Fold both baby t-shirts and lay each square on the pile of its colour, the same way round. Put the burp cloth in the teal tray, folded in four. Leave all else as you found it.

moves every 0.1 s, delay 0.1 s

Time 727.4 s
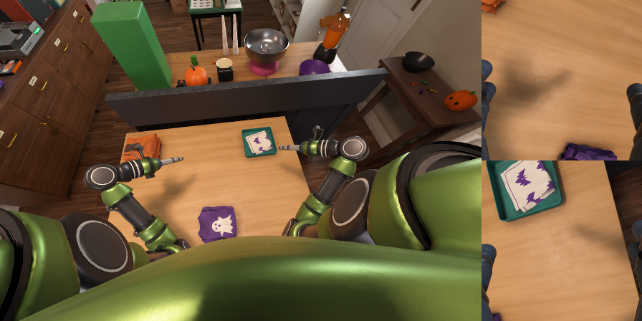C564 R563655341485588545598518498126t500425645i512573646m488573646e552655252 L419656321503588548594482528126t500574645i512427647m488427647e449655235

hold
hold
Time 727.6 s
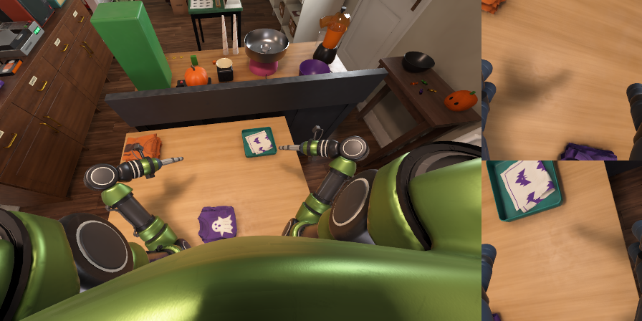C564 R563655341485588545598518498126t500425645i512573646m488573646e552655252 L419656321503588548594482528126t500574645i512427647m488427647e449655235

done
